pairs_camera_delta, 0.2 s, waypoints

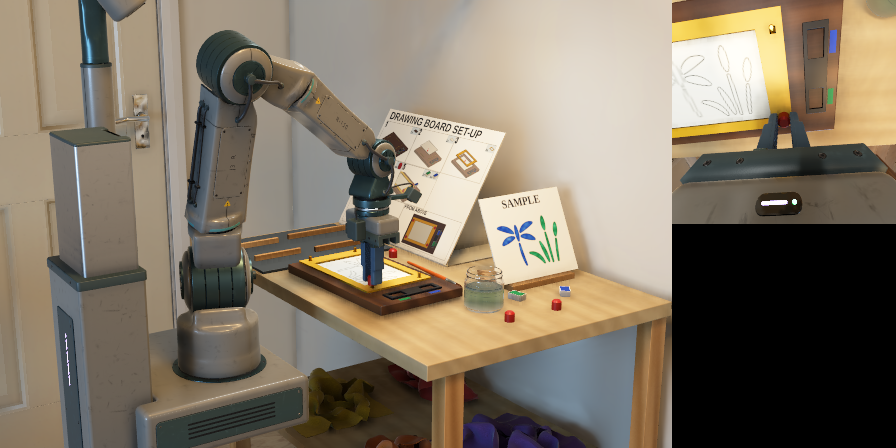R 67 96 1912, 2 96 26, 53 21 -82, 17. Base. Camera 631, -1 -97 -25

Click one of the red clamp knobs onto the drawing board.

position x=+0 y=+9 z=+2 rotation rx=+0.1 ry=+0.2 rz=+0.1 grip=-17 | base forward=+0 left=+0 turn_left=+0.0
